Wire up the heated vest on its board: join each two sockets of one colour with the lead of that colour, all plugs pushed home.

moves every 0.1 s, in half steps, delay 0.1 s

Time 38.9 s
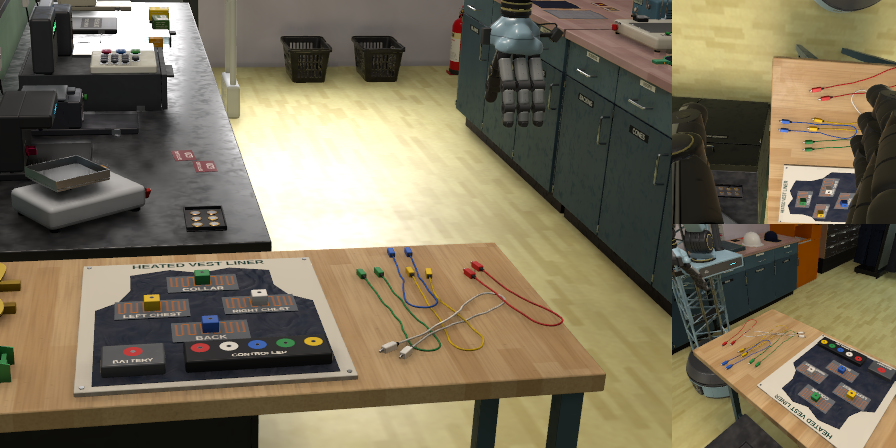C521 R588633765499600500521500402152t500408676i530590678m500590678r470590678e680503729

hold
B505500500
B518500500
B534500500
B545500500
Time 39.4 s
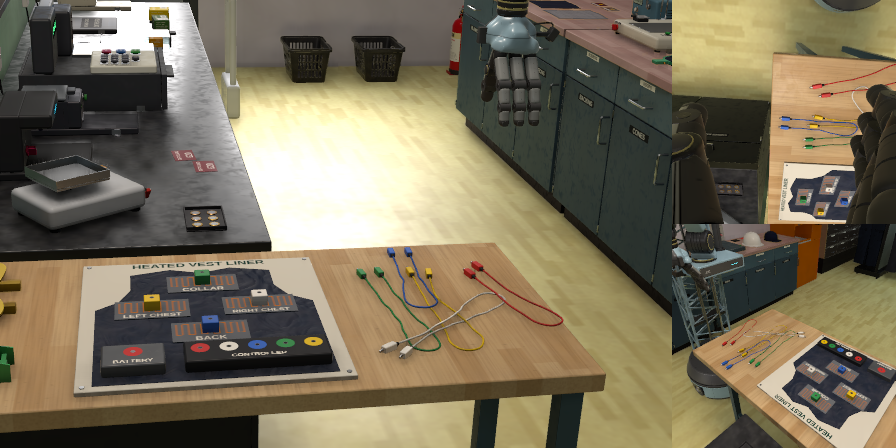C521 R582632764499600500521500402152t500408676i530590678m500590678r470590678e673503727

B549500500
B545500500
B533500500
B517500500
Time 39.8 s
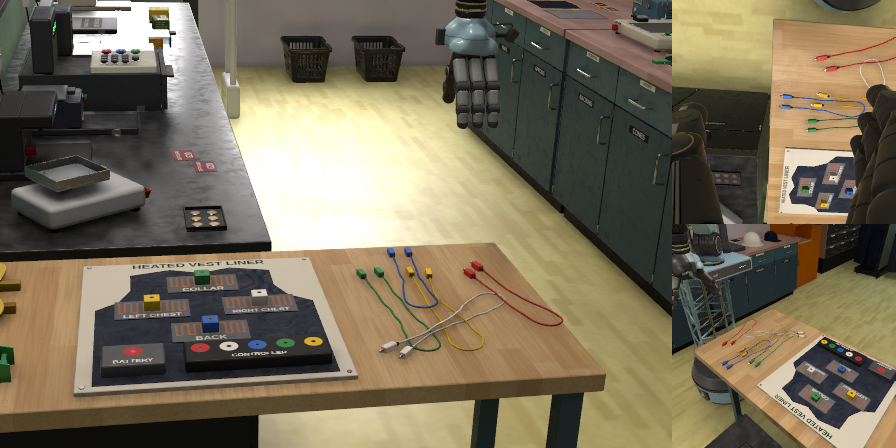C521 R562633760500600500521500402152t500408676i530590678m500590678r470590678e655503723

hold
hold
hold
hold
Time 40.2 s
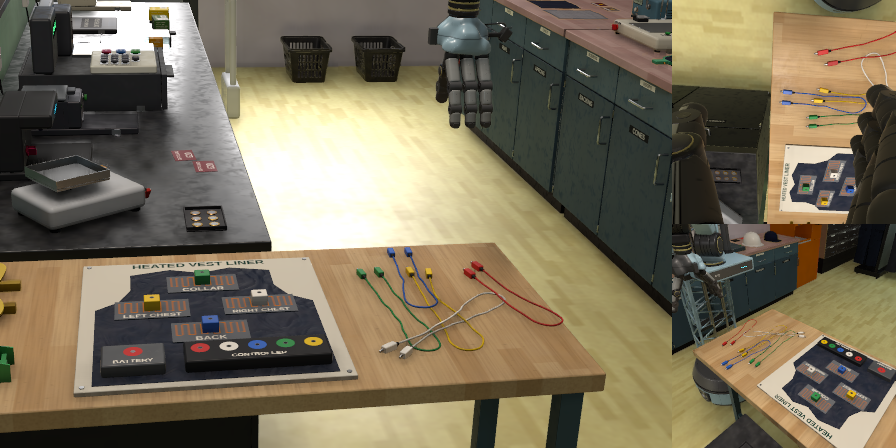C521 R562633760499600500521500402152t500408676i530590678m500590678r470590678e654503723

Ri500502499r500502499
Ri500509496r500509496
Ri500517491r500517491
R500500500i500523488r500523488
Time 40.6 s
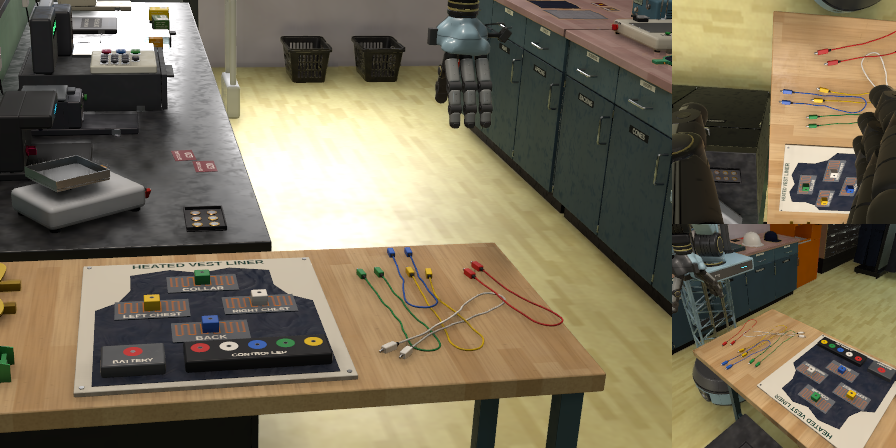C521 R562633760499600500521500402152t500408676i530598675m500590678r470598675e654503723

Ri500520488r500520488
Ri500516489r500516489
Ri500506495r500506495
Ri500505496r500505496
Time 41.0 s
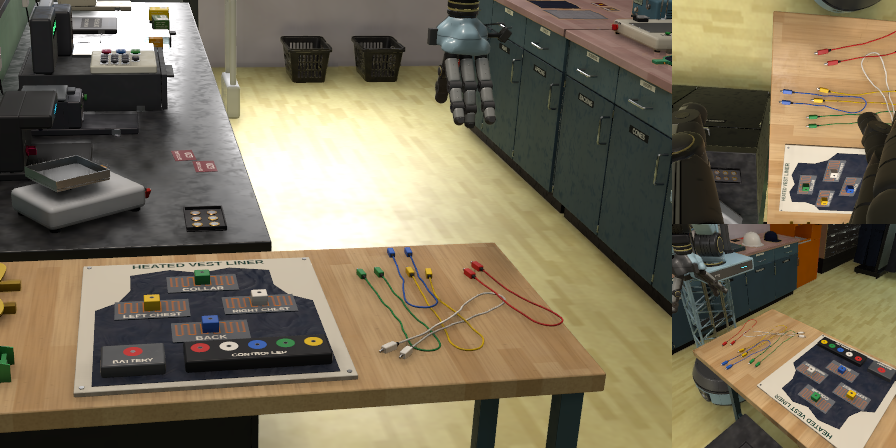C521 R562633760499600500521500402152t500407676i530619662m500590678r470619662e654503723

Ri500506495r500506495
Rt500503500m500498500
R498502497503504500500t500506500m500494500
R494506495506508501500t500509500m500491500
R491510492508512501500t500510500m500490500
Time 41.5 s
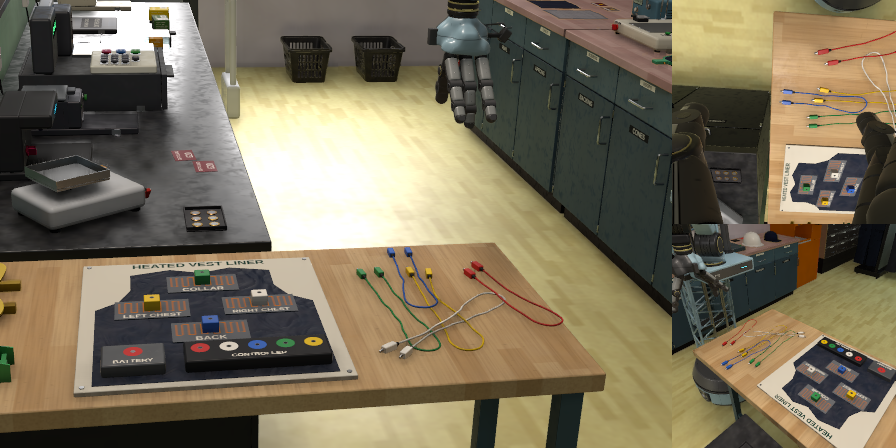C521 R562633759499600501519502402151t500412676i530623659m500586679r470623659e653503722

R489512488511516502500t500510499m500490499
R486514485515520504500t500509499m500490499
R482518483519524506500t500507500m500489500
R478522477522528506500t500506500m500489500
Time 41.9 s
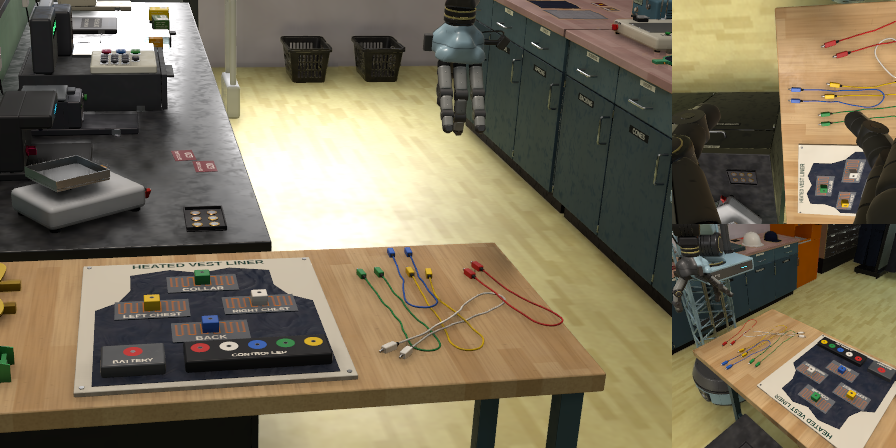C521 R559636757498599511506511401126t500423676i530623659m500572678r470623659e651503718

R474526475523532508500t500506500m500489500
R472530473524534509500t500507500m500489500
R471530472526534511500t500508500m500489500
R468532471525532514500t500508500m500488500
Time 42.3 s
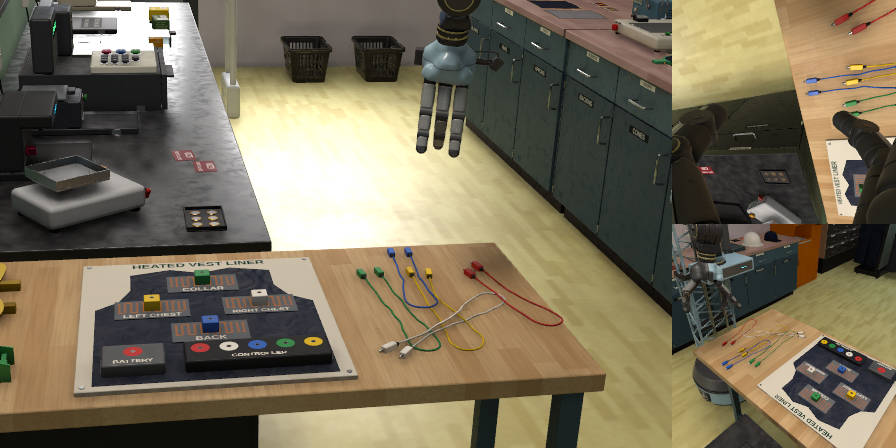C521 R553642752497596528481527406106t500430676i530623658m500559678r470623658e643505710

R467534470525532516500t500509500m500488499
R467538470523532518500t500509500m500488494
R465540466523534520500t500509500m500488489
R461546464521534522500t500509500m500489485
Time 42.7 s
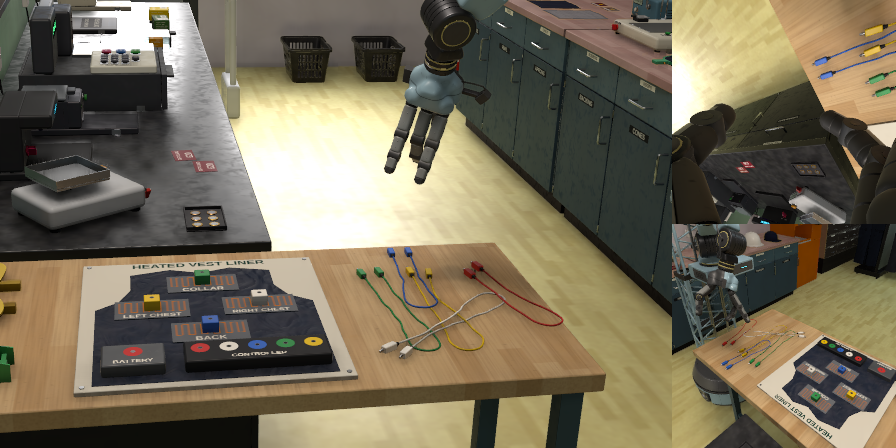C521 R546649746495589545455538419081t500439676i530623658m500544675r470623658e631509699

R457550462521534524500t500509500m500490488
R456554461516532528500t500509498m500491493
R454556459513530530500t500510493m500490497
R453558460507528532500t500511488m500491499
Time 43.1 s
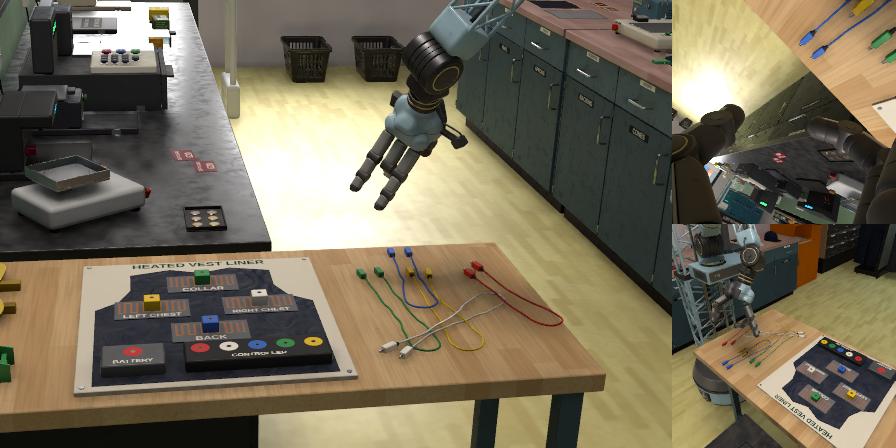C521 R537660738491582557430535439058t500449675i530623658m500531661r470623658e617519685

R453562460501526532500t500511485m500490500
R454564462497522532500t500510487m500495500
R455564464492520533500t500510492m500495500e459546458
R460564467487518530500t500508497m500496500e464542469
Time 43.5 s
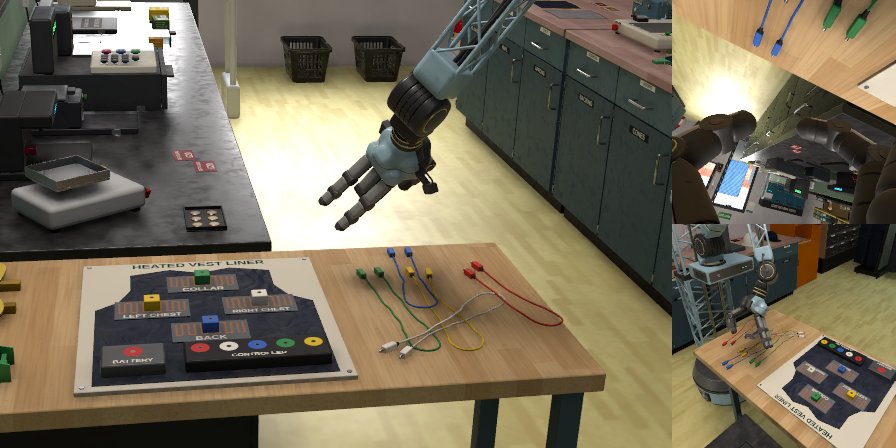C521 R527673730484579559413517454034t500464659i530623658m500521660r470623658e607529674

R467566472482516526500t500507500m500497500
R473562480484512522500t500506501
R481556484486506515500t500506501
R487548490490504510500t500505500
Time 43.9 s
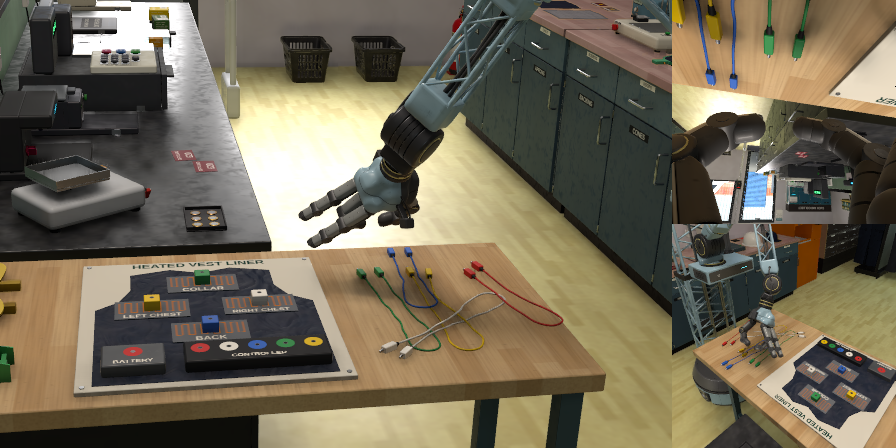C521 R520687724476581553407497463023t500472658i530623658m500518660r470623658e600538668

R491542494493502508500t500505500
R495534496t500505500
R499522498498500501500t500501499m500498499
R500512500t500502498i500499501m500494497r500499501
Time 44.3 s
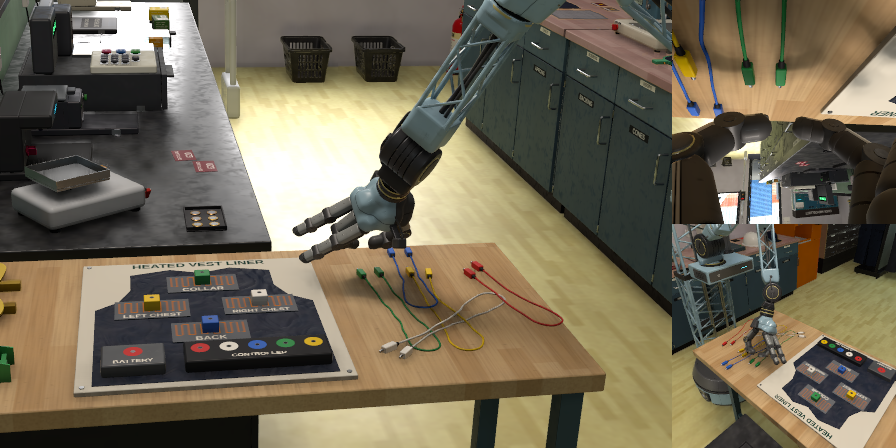C521 R518695722474583550407491465018t500477658i530623658m500518660r470623658e597543665

Rt500502500i500502498m500500499r500502498
Rt500502499i500501499m500499499r500501499
Rt500502501i500502498m500503502r500502498
Rt500500501m500503501
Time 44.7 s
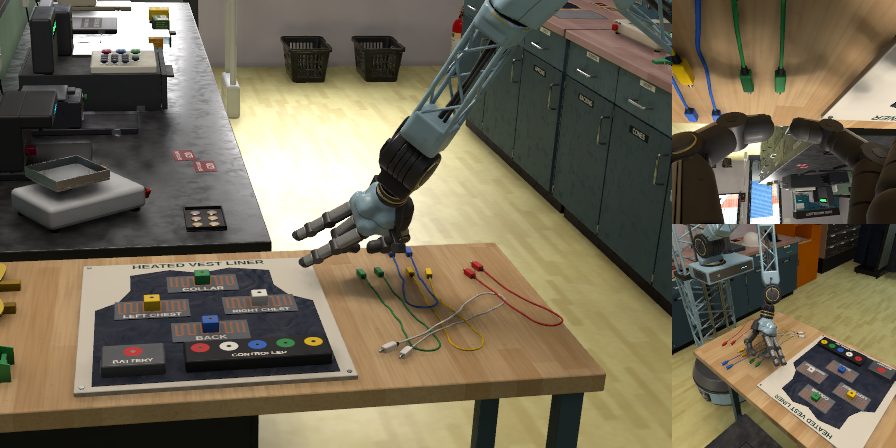C521 R518696722474583550407491465014t500479657i530622659m500516659r470622659e596543665

R502506496500504500500t500499500i500503497r500503497
R505518486500508500500t500499500m500502500
R506526481500510500500
R506526481500512500500m500501500
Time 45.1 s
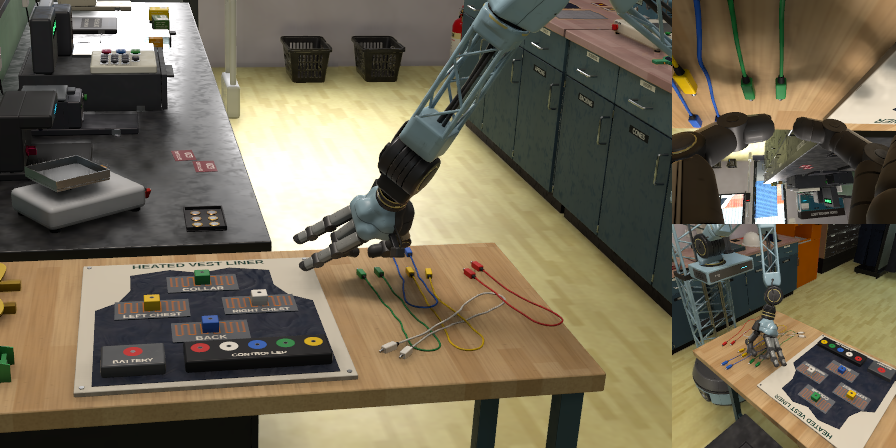C521 R519699720476583551405491470017t500479658i530622659m500519660r470622659e595546663

R507524482500512500500
R508524481500512500500
R506526485500508500500
R502526493
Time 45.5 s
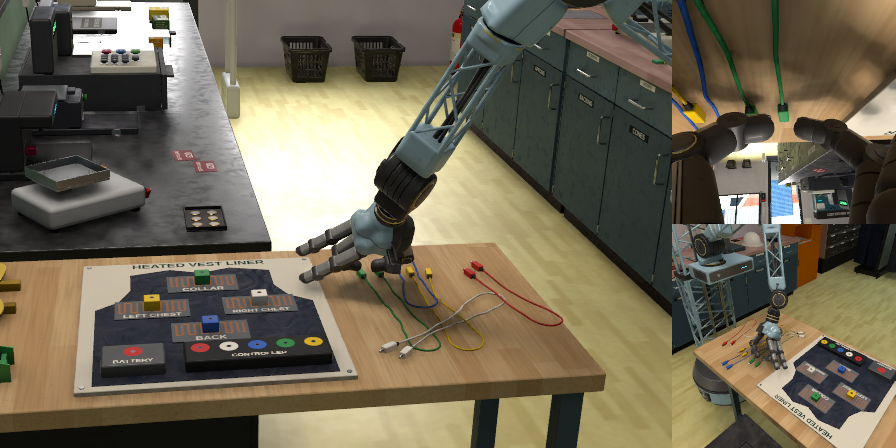C521 R520705716480583553403491478018t500479658i530622659m500519660r470622659e593550660

R498520501
R498514507i500502498
R494512512i500502498
R493508520i500502498e488506527
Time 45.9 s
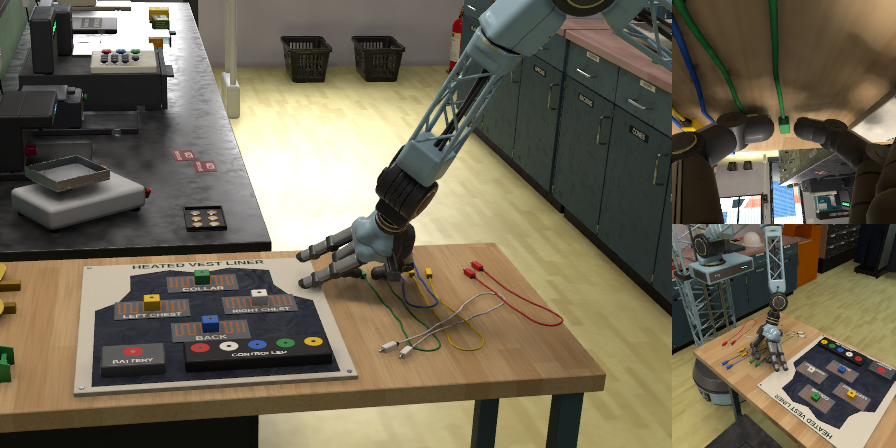C521 R520707717478583551403489477018t500478658i530624657m500519660r470622659e592552659

R493510520
R495512516i500502498
R498512507i500501499
Ri500501499
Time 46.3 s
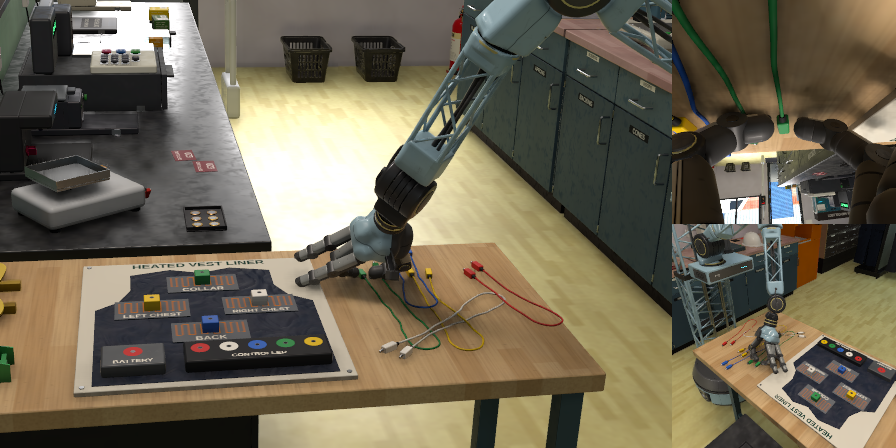C521 R519708719478583551403488476018t500479658i530628654m500519660r470622659e591553661

hold
hold
Rt500501501i500496504m500498500r500503498
Rt500504500m500495500
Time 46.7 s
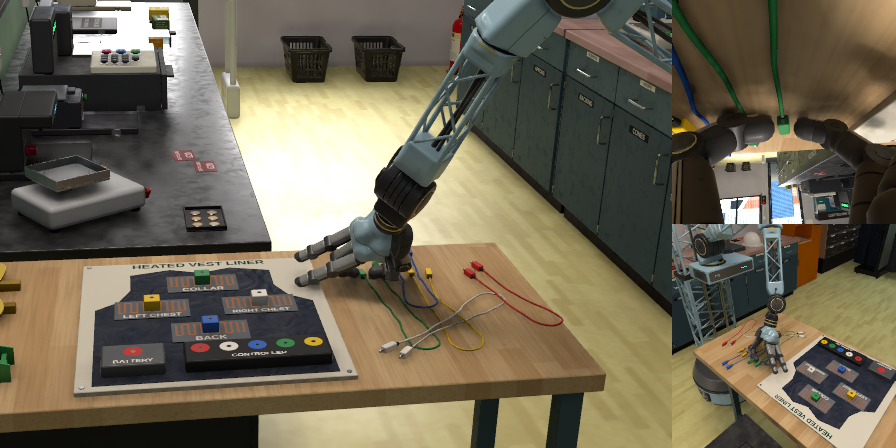C521 R519708720478583551403489477017t500479657i530629653m500519660r470623659e591553661

hold
Rt500504500m500495500
Rt500503500m500495500
R498508504t500498501m500499500
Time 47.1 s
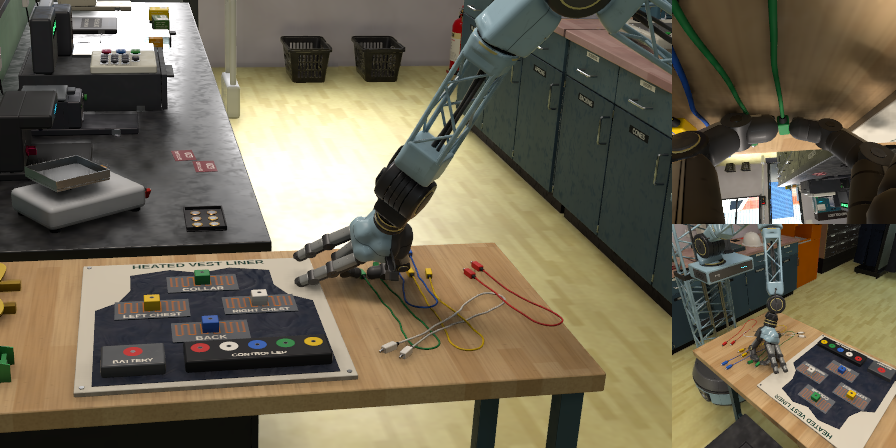C521 R519708720478583551404488476009t500482657i530629653m500514660r470624657e591553661

Rt500504498i500494506m500491496r500497503
Rt500509495i500491509m500484490r500493506
Rt500513493m500479487r500493506
R498502504t500513493i500490509m500480487r500492506
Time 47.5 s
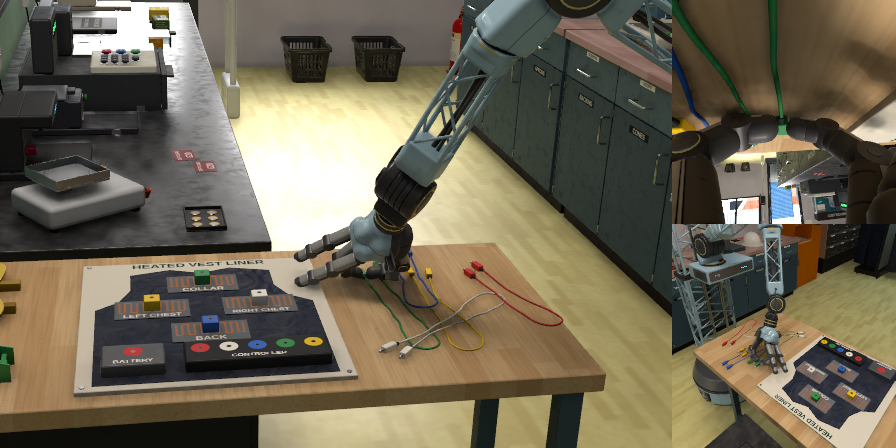C521 R519708720477583551404488476006t500483657i530628654m500512659r470619662e591553661

R501496504t500513493i500489509r500492506
R501490504t500513493i500489509m500480488r500492506
R502486506i500488510r500492505
R501482504i500487510r500492505
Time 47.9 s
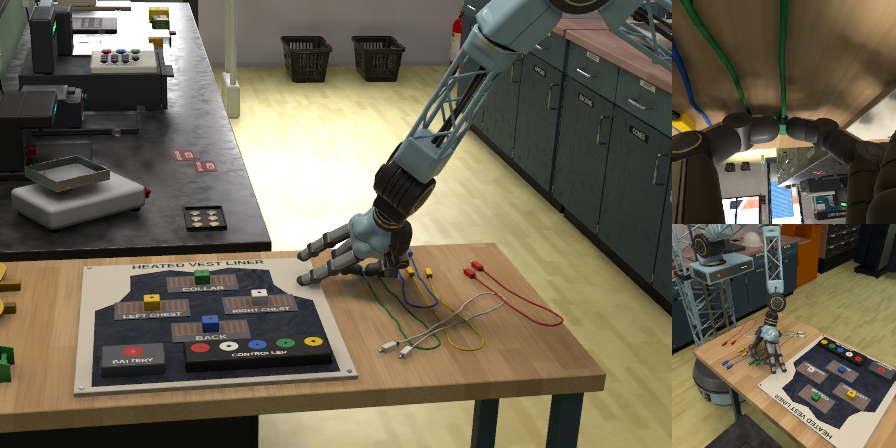C521 R518706720478583551403489477005t500484657i530618663m500512660r470610668e592551662

R501480504m500479487r500492505
R502478503i500494504r500492505
R501480502r500492504
R500486500t500510495m500484491
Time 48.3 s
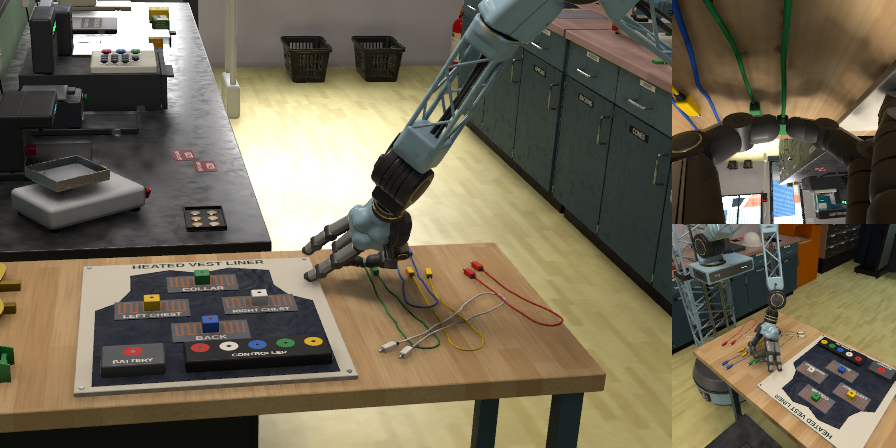C521 R519701720480583552403491477005t500484657i530604673m500512660r470601674e593548665

Rt500506497i500502498m500490495r500495502
Ri500504498m500489494r500496502
Rt500508496m500487493
R500498500t500510494m500484490
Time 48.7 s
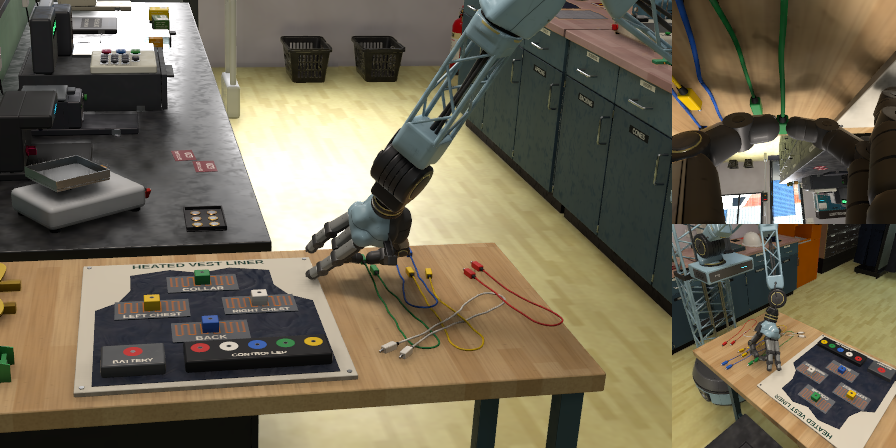C521 R519701720480583552403491478005t500483658i530603673m500512660r470595676e593547665

R500490500t500511494i500505497m500482489r500499500
R500478500498502501500t500512493m500480487
R494460499495504504500t500513492m500479486
R483446498492508506500t500514492
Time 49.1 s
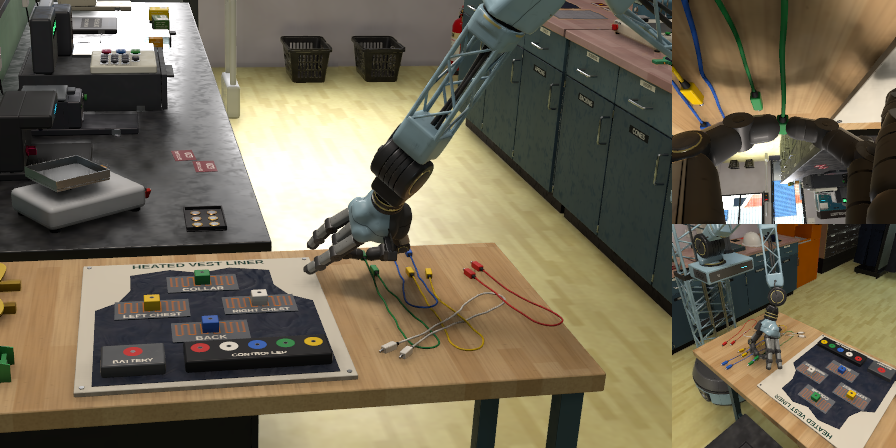C521 R518696720480583552403489479005t500484658i530607671m500512660r470594677e596544667

R465444496482516513500t500510494m500484490
R450448493471526522500t500507497i500499501m500489494r500498501
R437456492463532528500i500499500m500488494r500499500
R430464490460536530500t500508496m500486492
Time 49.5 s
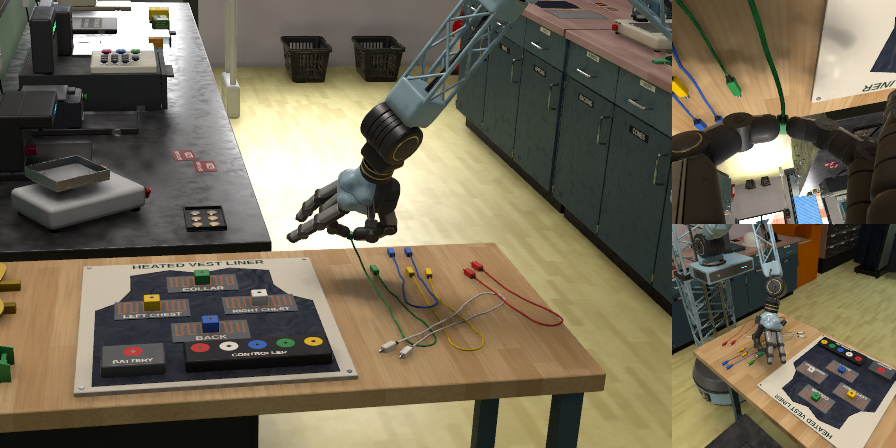C521 R508685718476589540404474499005t500484658i530606671m500512660r470593677e599536679

R424472489458536531500t500510494m500484490r500501500
R424480489457536532500t500511494i500496502m500482489
R424486489456538535500t500513493i500494503m500480488r500501500
R426490488456538535500t500514492i500494503m500478486
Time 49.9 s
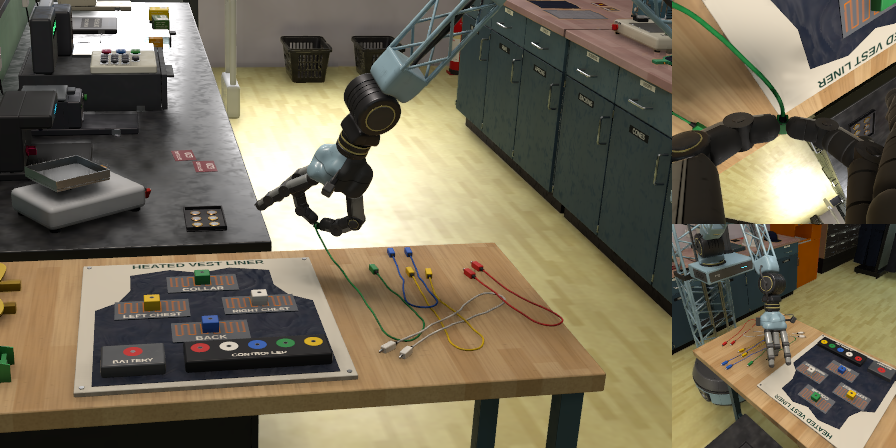C521 R492680715463591521417458536005t500484658i530603673m500512660r470594677e599536693

R426492485458536534500i500495503
R426494488458536534500i500495502
R425498487456538535500
R426502485456538535500
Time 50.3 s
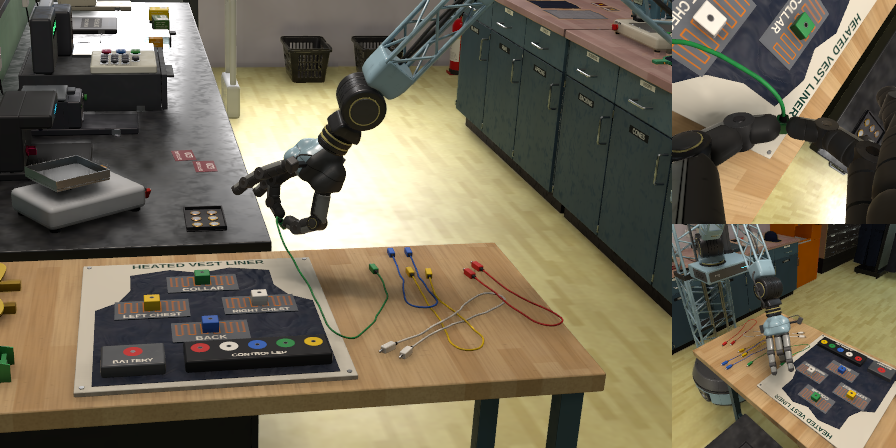C521 R476678712446584506442457569005t500484658i530597676m500512660r470594677e596540702

R426504485458538534500i500498501
R426504485458536534500
R426508485456536535500
R428512487458538534500e467556522
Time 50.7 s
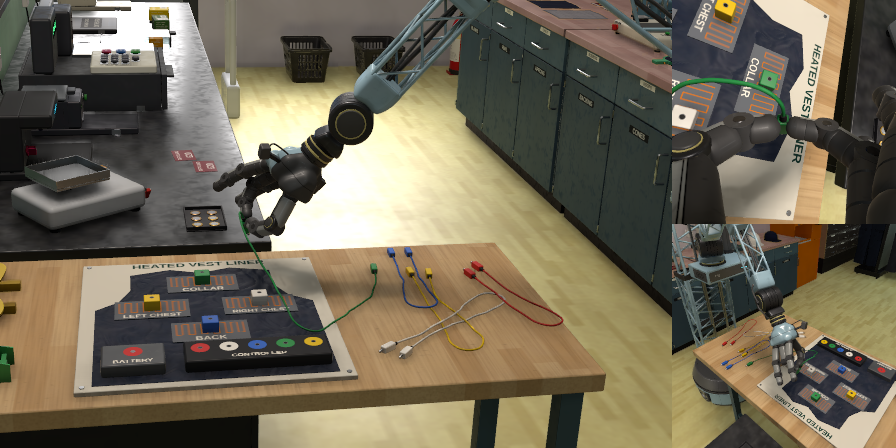C521 R459678709428569500473473592005t500484658i530595676m500512660r470594677e591548709

R434516485461534532500e466558508
R442518483467530530500e468558507
R454520489474524525500e470554507
R465524494480518517500
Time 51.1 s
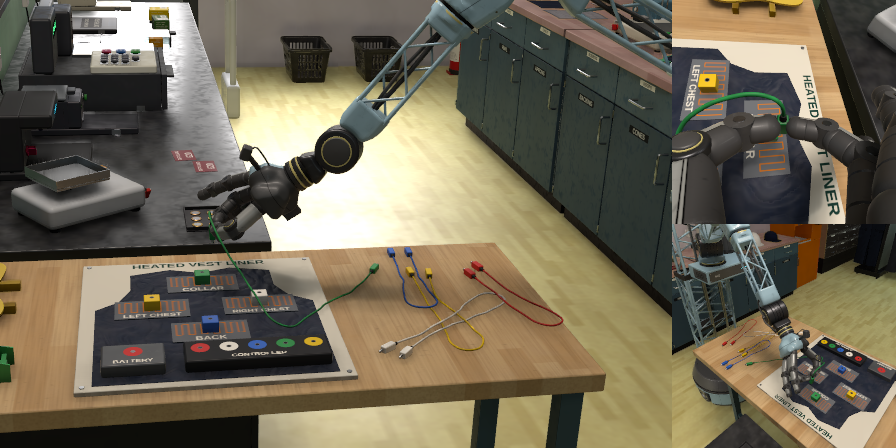C521 R447681706416554502499494600005t500484658i530595676m500512660r470594677e584560710

R480524493488510511500
R492522496t500512493i500499500m500480488
R498510501498502501500t500510494m500482489
Rt500507496i500497501m500488493r500498501
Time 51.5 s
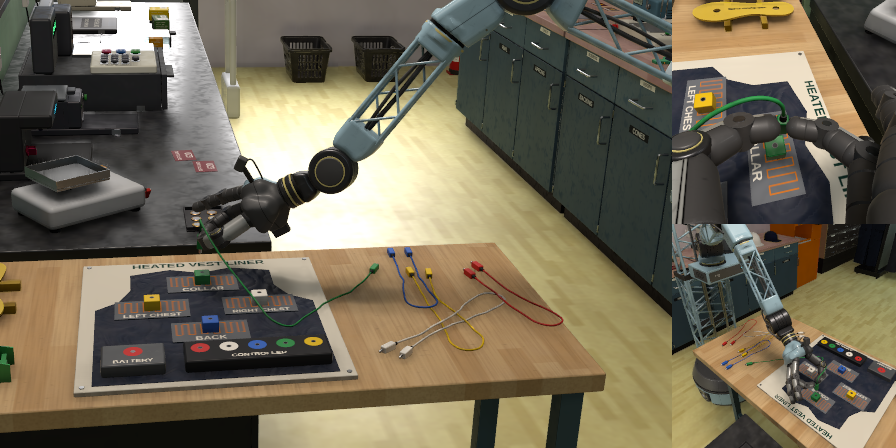C521 R444685706414551503504500600005t500484658i530594677m500512660r470594677e581565711

Ri500499500m500489494r500499500
R502500499501500502500
Ri500501500r500501499
hold
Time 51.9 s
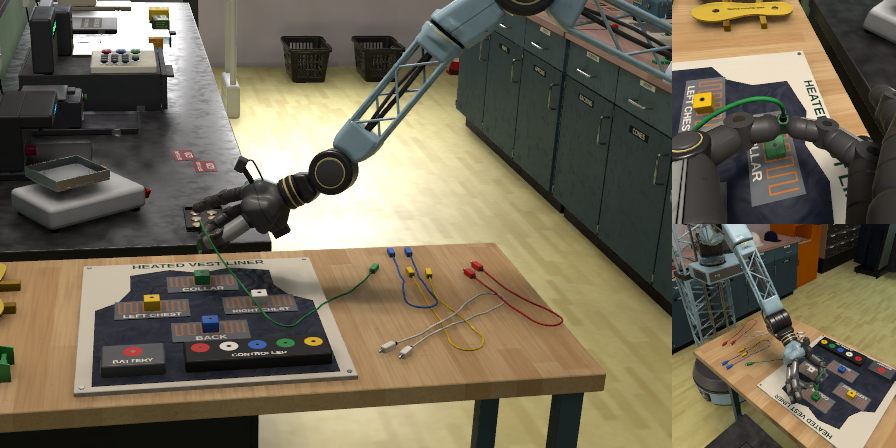C521 R444685705414550504504499600005t500484658i530593677m500512661r470593677e581565710

hold
R500508497498500497500
R502514493498500494500
R504518492500500493500
R503520490501500494500
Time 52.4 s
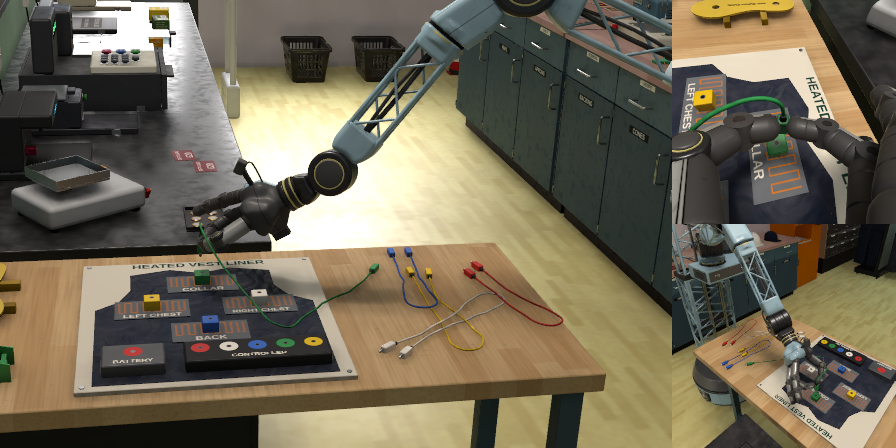C521 R444687705415552503504500600005t500484658i530594677m500512661r470594676e581566709

R502522493499500496500
R502520496
R502514499
R500510500
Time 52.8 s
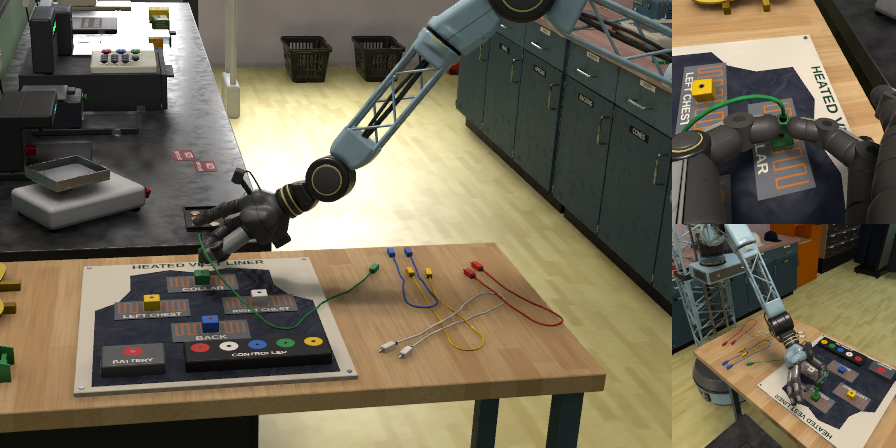C521 R444692703416555503504500600005t500484658i530594677m500512661r470594676e580568709

R500510500
R500510500
R500508500
R500506500
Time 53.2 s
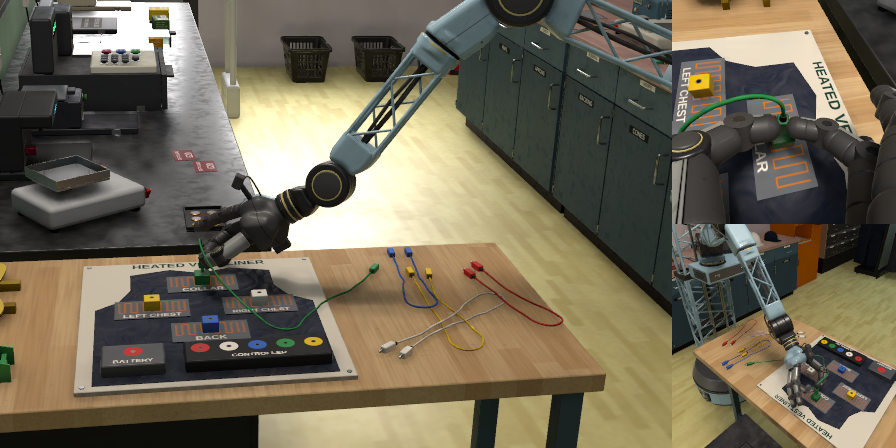C521 R444694703416555503504500600005t500484658i530594677m500512661r470594676e579570709

Ri500501499m500487493r500501500
R500504500t500509496m500485492
Rt500510494m500483490
Rt500511494m500481489
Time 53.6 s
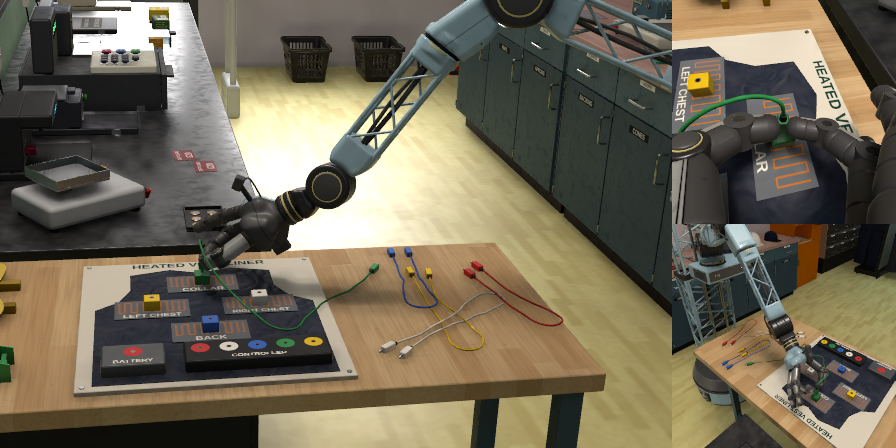C521 R444694703416555503504500600005t500484658i530594676m500512661r470595676e579570709

Rt500513492m500478486
R500506500t500514492
R500510500
R499512498
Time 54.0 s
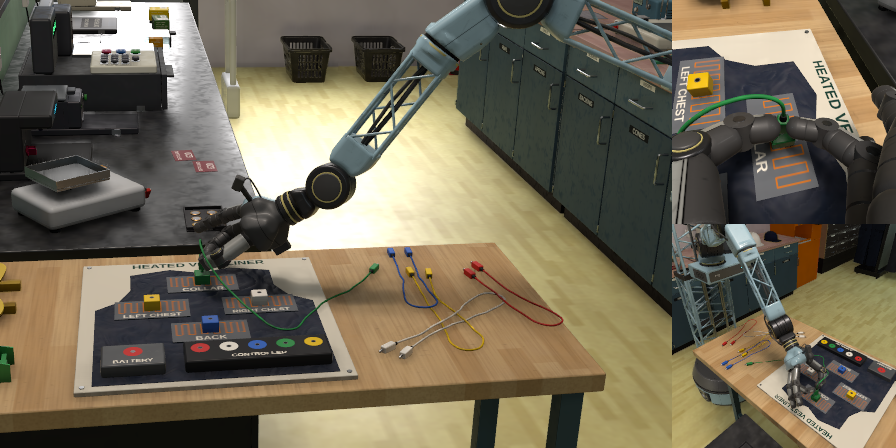C521 R444694704416554503504500600005t500484658i530594676m500512660r470595676e579571709

R499516498
R499520498
R499522498
R497522500
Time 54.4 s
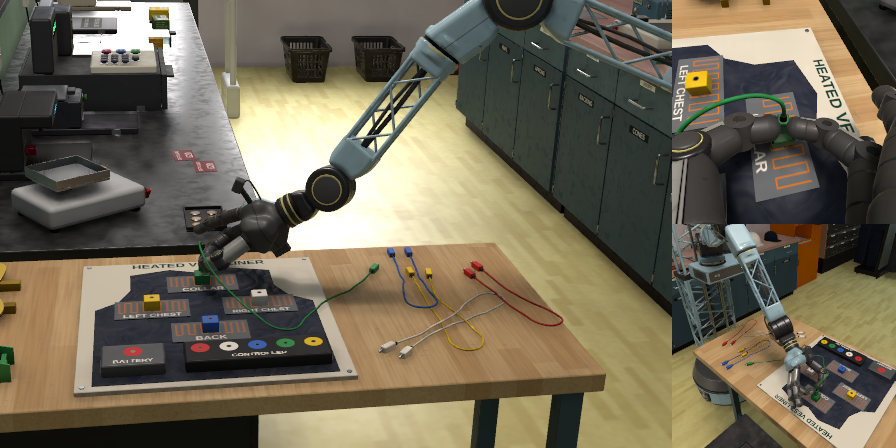C521 R444696704416554503504500600005t500484658i530594676m500512660r470595676e578572709

R497522500
R497524500
hold
hold
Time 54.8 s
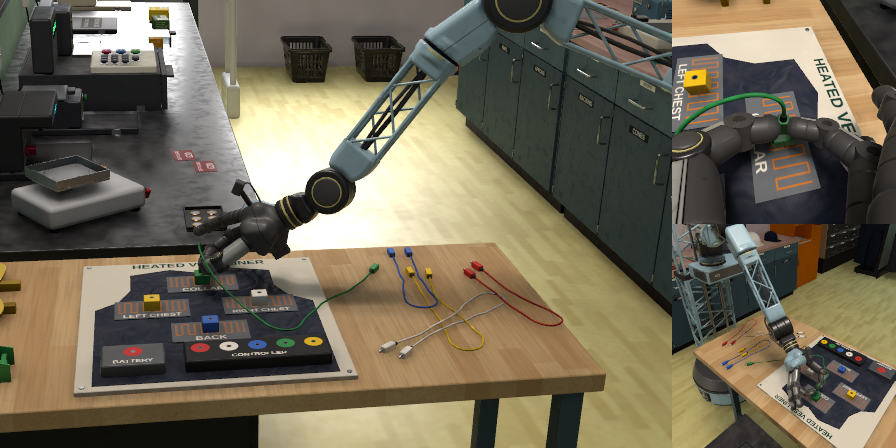C521 R444696703416554503504500600005t500484657i530594676m500513660r470595676e578572709

R499512498t500507496m500488494
R499502498t500500501m500499500
R497500500t500499500m500500501
R500500500t500499500m500501500
R506496501t500499500
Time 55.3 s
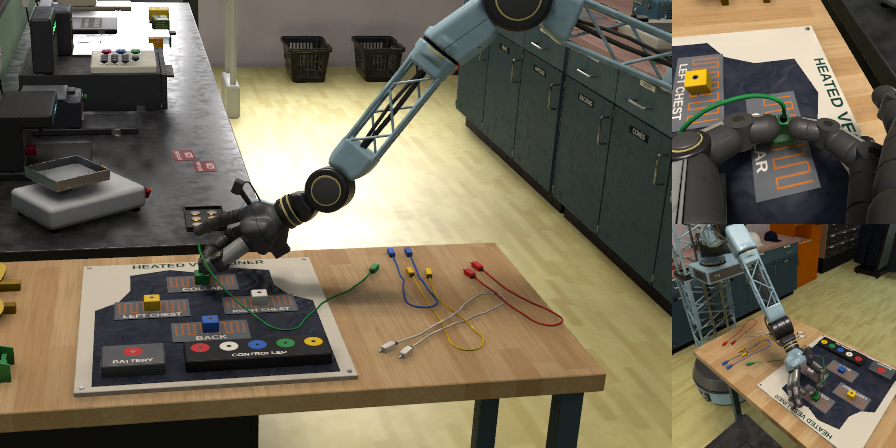C521 R444696703416555503504500600007t500483658i530594676m500514661r470595676e578572709

R516490501t500499499m500501499
R531474502502498496500t500496499m500503499
R548460504507494492500t500497500i500511494m500504500r500511494
R564452509514486482500i500520489r500519489
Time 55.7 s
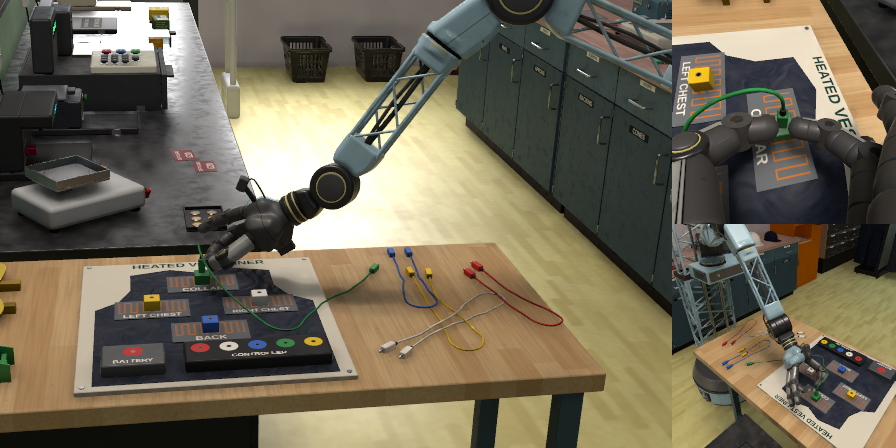C521 R449692704417556503503499600011t500481657i530595676m500516660r470595676e582564710

R575452516521480472500r500522486
R582456523528474464500i500514491r500518488
R588464527533468458500i500512491r500512491
R587472529535466454500i500510492r500507494
